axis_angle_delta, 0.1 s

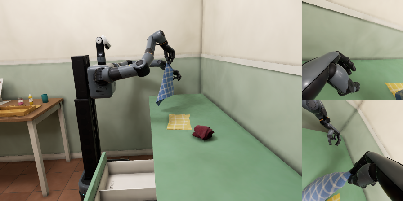R 584 -7 1211, 2 -14 -99, 81 58 -6, 0, tips 16 40 124, 24 51 125, 6 47 125, -14 43 56. L 676 229 1036, -1 -76 -65, -100 2 0, 32, tips 17 -22 123, 26 -71 125, 6 -70 124, -13 -41 66. Base. Camera 366 -1622 1338, 4 96 -26, 100 -5 -4

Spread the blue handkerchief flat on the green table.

right position: 0.1 0.2 0.2; rotation: -0.71 -0.55 0.43 9.4; thumb: 0.4 2.4 -0.9; index: -0.1 -1.3 -0.5; middle: 0.0 -1.0 -0.6; ring: 0.0 0.0 0.0
left position: 0.0 0.0 0.0; gripper: 3.1; thumb: 0.0 0.0 0.0; index: 0.0 0.0 0.0; middle: 0.0 -0.1 0.0; ring: 0.0 0.0 0.0
base: 0.0 0.0 0.0
